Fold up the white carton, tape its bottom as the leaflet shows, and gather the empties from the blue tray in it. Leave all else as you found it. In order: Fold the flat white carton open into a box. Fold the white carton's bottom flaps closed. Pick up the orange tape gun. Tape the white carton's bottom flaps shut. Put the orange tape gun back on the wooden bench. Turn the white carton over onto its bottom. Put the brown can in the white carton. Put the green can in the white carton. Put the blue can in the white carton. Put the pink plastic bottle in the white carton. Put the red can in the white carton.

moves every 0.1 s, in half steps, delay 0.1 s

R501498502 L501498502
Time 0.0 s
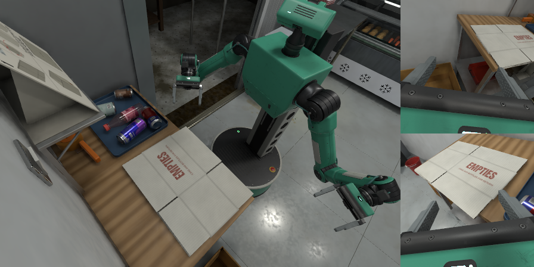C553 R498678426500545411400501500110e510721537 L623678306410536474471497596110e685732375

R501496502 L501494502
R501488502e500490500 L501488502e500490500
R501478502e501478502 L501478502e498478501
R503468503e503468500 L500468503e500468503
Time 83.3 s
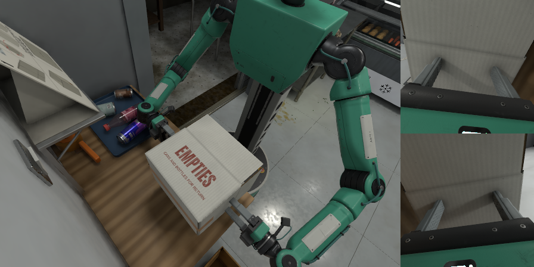C553 R492669359566499425489401491090e485679489 L538670308434501575511599509090e648652321

R510504499555496445500 L499498513555498445500
R512508500555496445500e471480498 L499502513554496446500e500508507
R513514498557496446500 L497506512555496445500e499510509
R512518500558494444500 L497510512558496444500e497516512
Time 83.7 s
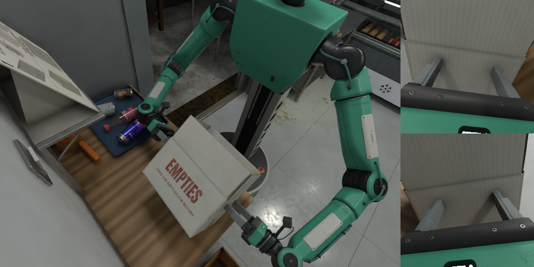C553 R492670359566499425449425457090e481676491 L540671309433502574550575544091e650651322

R513522501556494443500 L495516511558494444500e498512508
R514526499554494446500 L495522511556494447500e496514510
R516534500549492450500 L496528510550494453500e492520514
R514540499543492456500 L495538511544494459500
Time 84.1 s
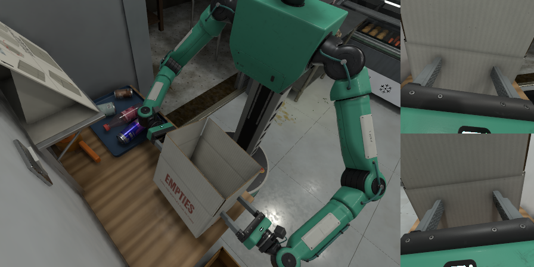C553 R492677359567500425427480435090e476672492 L541677309433501574573520566090e650654324

R514542499529492471500 L494542510529494471500
R512536503513494487500 L495536504514494485500
R498518518503494495500 L508520491
R480500532501494498500 L523502474
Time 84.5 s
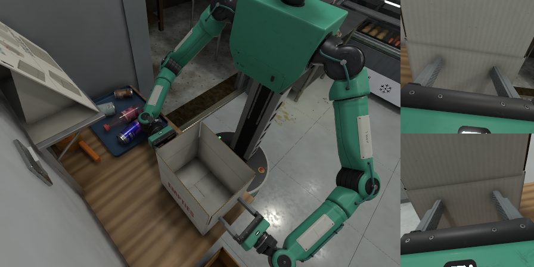C553 R493684360567500426426500433089e477673491 L541684309432500573573500568090e648656325

R463492541 L536492464
R463492541 L538492465
R479496527 L524494477
R494498510
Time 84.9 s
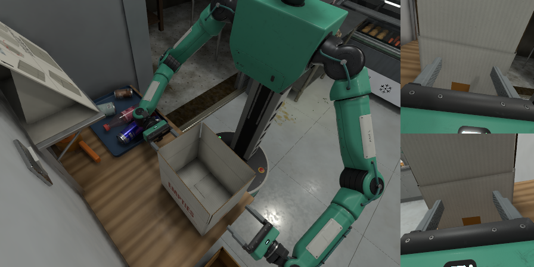C553 R486684368569500427427500431089e475671496 L548684302431500572572500569090e650654324

L502498501
hold
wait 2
R501494503 L501494503
R499486502e498488496 L501486503e491496504
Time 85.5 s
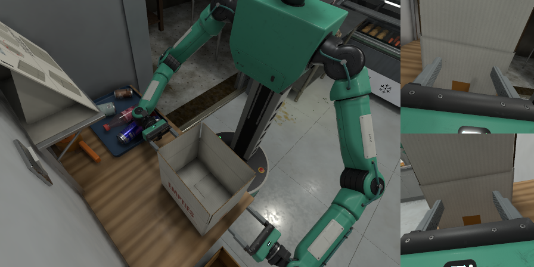C553 R486683368569500428428500431089e475671496 L549683301431500572572500569090e650654324

R499476502e498474496 L501474503e491484504
R501464503e499464495 L501464503e490468501
R501454503e499458497 L501454503e492458498
R501446503e497454498 L501446503e495454497
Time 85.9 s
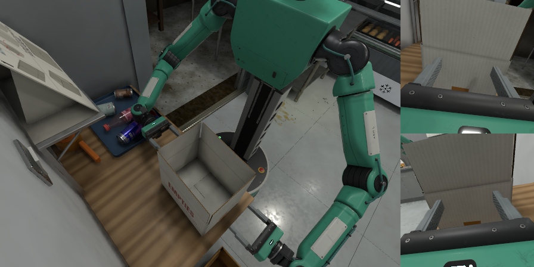C553 R485676368569500428428500431089e474663497 L549676301431500572572500569090e650647324

R501446503e497454498 L501444503e498454496
R501452503e498458496 L501452503e495458497
R501458503e500460496 L501458503e492460498
R501458503e500458496 L501456503e492460498
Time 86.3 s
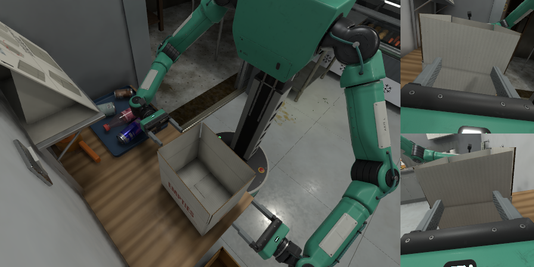C553 R485666368569500428428500431089e474656497 L549666302431500572572500569090e651640324

R501456503e500458496 L501456503e492458498
R501456503e500458496 L501456503e492460498
R501454503e499458495 L501452503e494458499
R501456503e499458495 L501456503e494460499
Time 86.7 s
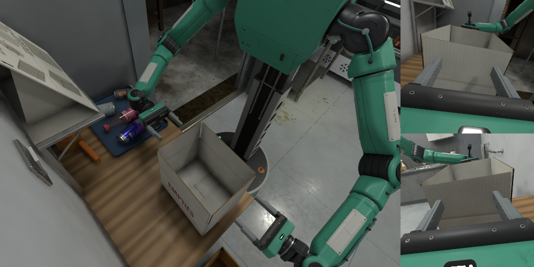C553 R485657368569500428428500431089e474646497 L548657301431500572572500569090e650630324

R501456503e499460495 L501456503e492460498
R502456501e499460495 L501456503e492460498
R502460501e501462494 L501460503e492460498
R501460503e501460494 L501460503e492460498
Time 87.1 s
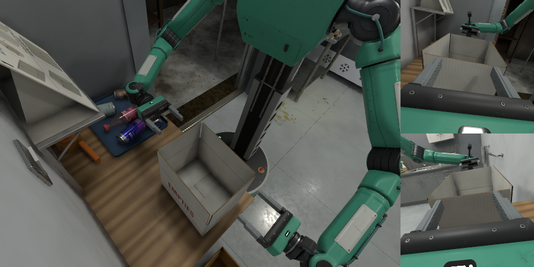C553 R486648368569500428428500431089e474637497 L548648301431500572572500569090e651621324

R501464503e500460496 L501460503e491462499
R501468503e501462494 L501466503e488464500
R501478503e502474492 L501478503e488474500
hold
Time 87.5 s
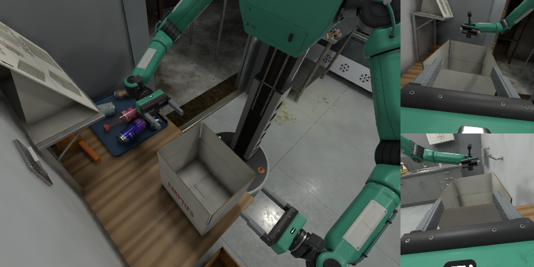C553 R485640368569500427427500431089e474628497 L548640301431500572572500569090e650612324

hold
hold
hold
hold
B501501499
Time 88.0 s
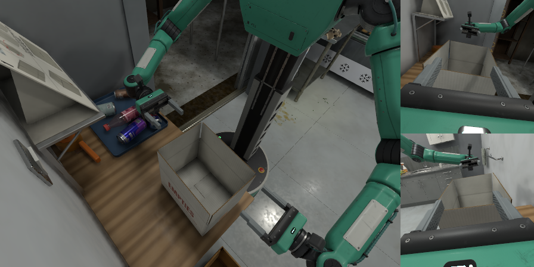C553 R485640368569500428428500431089e474627497 L548640301431500572572500569090e650611324

B507508496
B517519490
B525527485
B527529485
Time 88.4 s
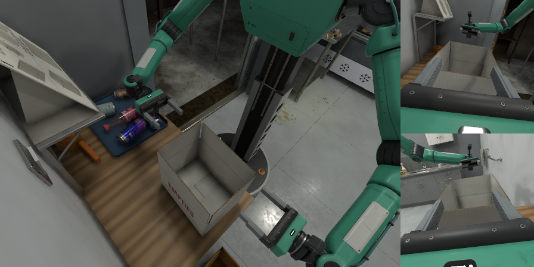C553 R484640366568500427427500432089e475627493 L547639299432501573573500568090e648611318

R502500492 B521522489
B511511494
L505488521
hold
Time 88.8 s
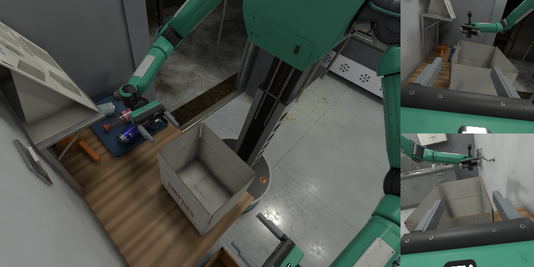C553 R482641353565501424424501435089e477627484 L542641283434500575575499566090e644611304

L500492512500500500500
hold
hold
hold
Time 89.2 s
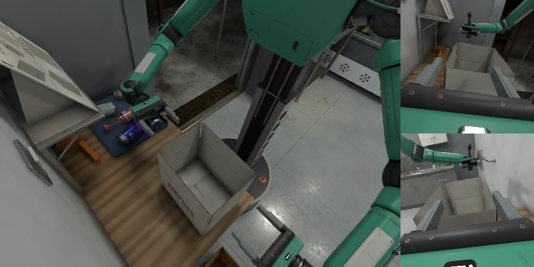C553 R482640357565500424424500435089e477627485 L542640287434500575575499566090e644611304

hold
L504494509
hold
R496500507500502500497 L503498504500498500500
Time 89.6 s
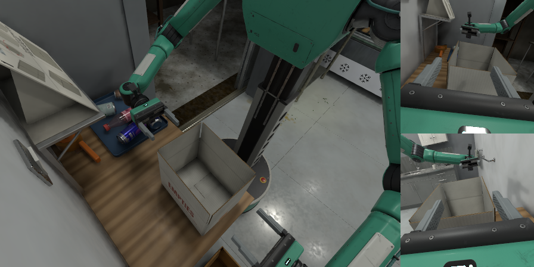C553 R482640356565500424424500435089e477627485 L542640286434500575575500566090e644611304

R476520532499520497500 L530500500500488500500e540512522
R450542566496540495497 L566498500500474500500e590514544
R439554592496550495500 L588496505500466500500e613510560
R435552594497554496496 L587494507500466500500e601510566
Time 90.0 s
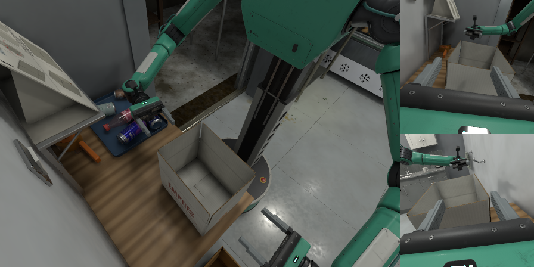C553 R476645363553498415415501447083e483629495 L548640286427500569569499573090e655613309

R430556591502558496500 L553498504500478500500e555512546
R423558588506560494496 L514500499e513508518
R421558587508560493500 L495500497
R422554592510562494497e613520543
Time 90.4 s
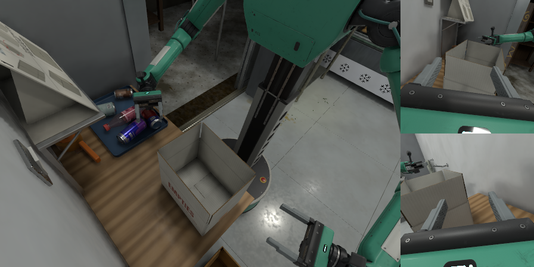C553 R461657384514499401401504486075e500631514 L560639287417501555555500583090e669614319

R430546599513562493500e613518534
R436544604515564490497
R436542604516564488500
R436542604518562487500
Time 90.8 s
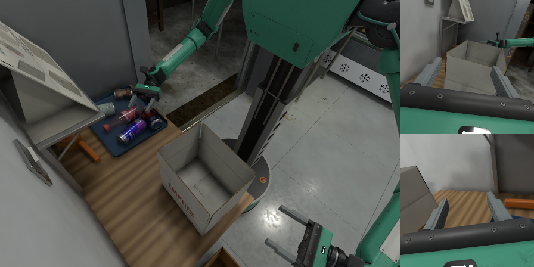C553 R446668405469509405406509532069e522634522 L560640286417500556556499583090e669614319

R434542608520562488500
R438540610520560488500
R444538615523560487500
R449536618526558487500e506486519
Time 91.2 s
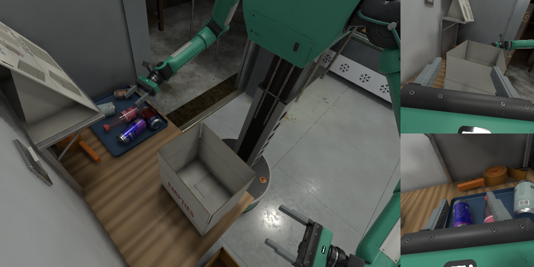C553 R433677428433526430430508571069e535633525 L560640286417500556556499583090e669615319

R451536624526556482500e488482523
R453536625523550478500e470478527
R455536624516540475500e450464541
R461534618508530473500e438450551
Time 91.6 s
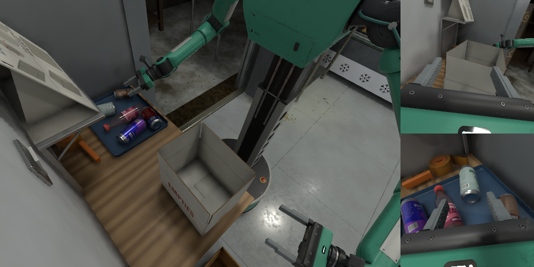C553 R422685455417545468464500593069e532629531 L560640286417500556556499583090e669614319

R476520578503518481500
R491506529
R501500503501502498500
R504498497
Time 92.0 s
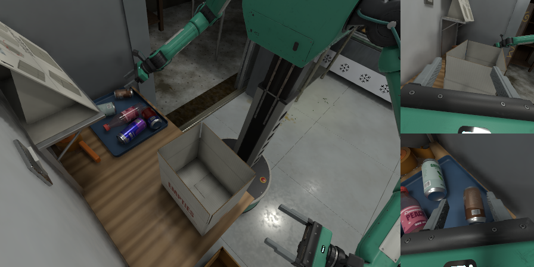C553 R416690471420557482478500597069e524621538 L560640287417500556556499583090e669614319

hold
hold
hold
hold
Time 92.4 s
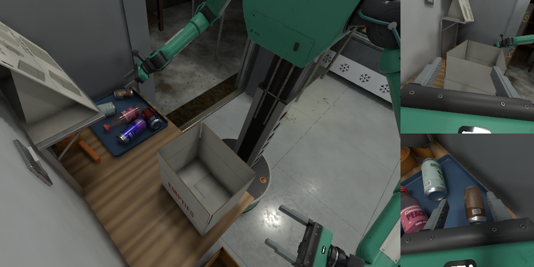C553 R417690471420558482478500598069e524621538 L560640286417500556556499583090e669614319

hold
hold
R485532503500498500500e474504490
R469564503e465518472
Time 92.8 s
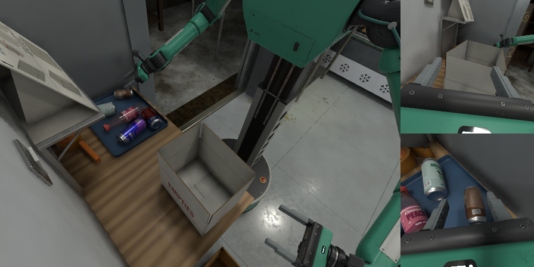C553 R416690471420557482478500598069e524621538 L560640286417500556556499583090e669614319

R468570505500498500500
R479564505
R491558504
R499548502
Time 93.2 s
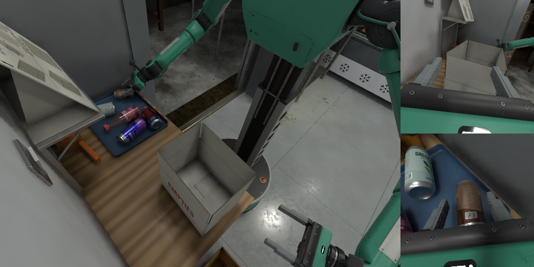C553 R410707472421558481477500597069e520629528 L560640286417500556556499583090e669614319

R502526501
R502508501
hold
R501500503500500500497
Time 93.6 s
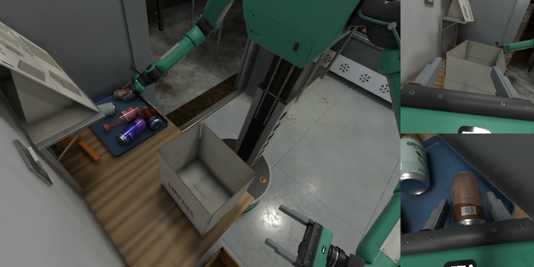C553 R410711472420558481477500597069e521631525 L560640286417500556556499583090e669614319

hold
R502498501500500500497
hold
R500498500500500500497
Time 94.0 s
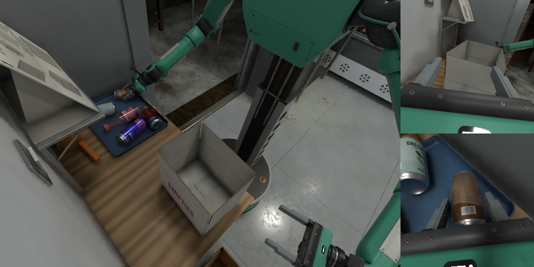C553 R410711472421558481477500597063e521631525 L560640286417500556556499583090e669614319

hold
R501498503500500500497
hold
R502498501499500502497
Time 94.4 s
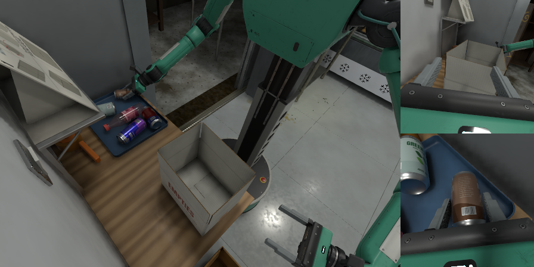C553 R410711472421558481477500597057e521631525 L560640286417500556556499583090e669614319

hold
R500500500500500500497
hold
R501498503500500500497
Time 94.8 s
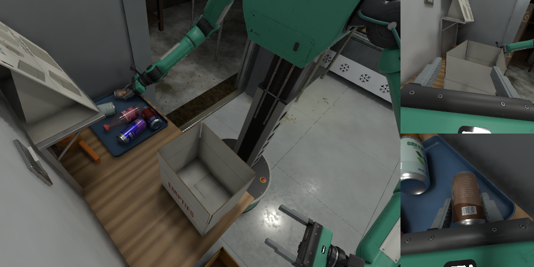C553 R410711471420557481477500597051e521631525 L560640286417500556556499583090e669614319

hold
hold
hold
R507458504
R516418504
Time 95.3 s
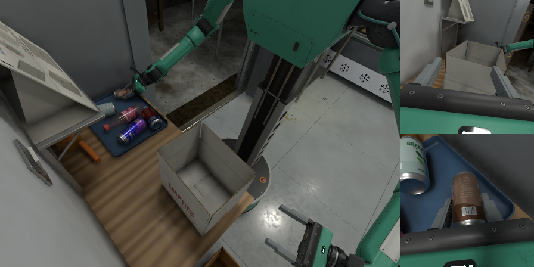C553 R410711472420557481477500597050e521631525 L560640286417500556556499583090e669614319

R524408497500494500500
R527416483497486501500e470430568
R530434448496468507500e455434553
R536452417494450511500e453450531
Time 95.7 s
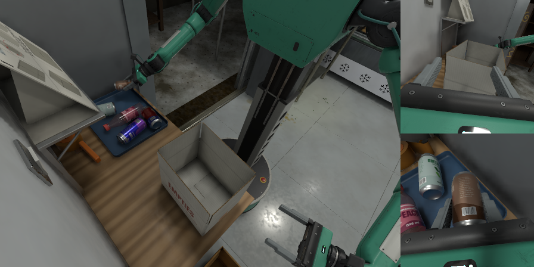C553 R414693470421557477472500596050e518619539 L560640287417500556556499583090e669614319

R543464400494438511500e459466516
R547464398492434511500e468480505
R551462402486434508500e480494496
R553460408485434506500e483504489
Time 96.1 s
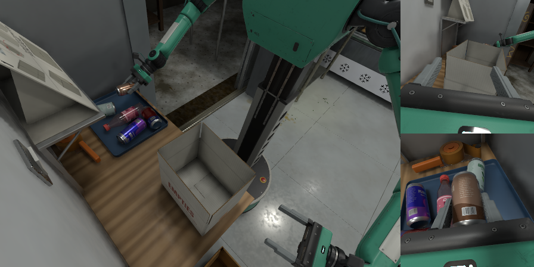C553 R422684450434549443435500576050e509610544 L560640286417500556556499583090e669615319

R555458412485434506500
R558454415485434508500
R562452420485434510500
R564450424485434515500
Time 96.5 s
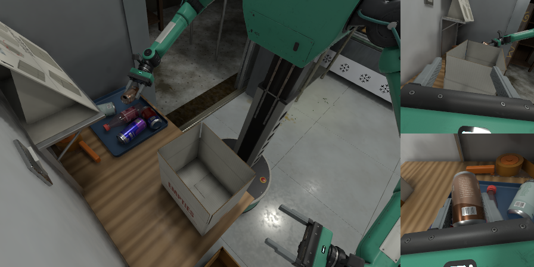C553 R434675429468539414407502536050e504611541 L560640286417500556556499583090e669614319

R564452428485436519500
R567452432484438525500e459518457
R568454434482440529500
R568454437481442531500
